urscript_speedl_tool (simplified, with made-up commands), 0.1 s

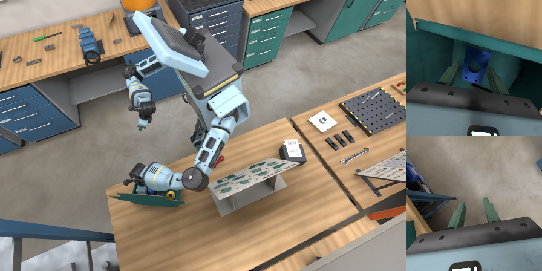R -428 1022 659, -46 89 3, 2 -2 100, 40. L -357 1126 273, -2 97 -24, 8 24 97, 63. Base. Camera 1151, -3 87 49, 100 4 0

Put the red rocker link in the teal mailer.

right: speedl(in_tool([0.000, 0.000, 0.000, 0.00, 0.00, 0.00]), a=5)
right: rq_move(163)
left: speedl(in_tool([0.006, -0.021, -0.129, 0.00, 0.00, 0.00]), a=5)
left: rq_move(108)
set_base([0.000, 0.000, 0.00])
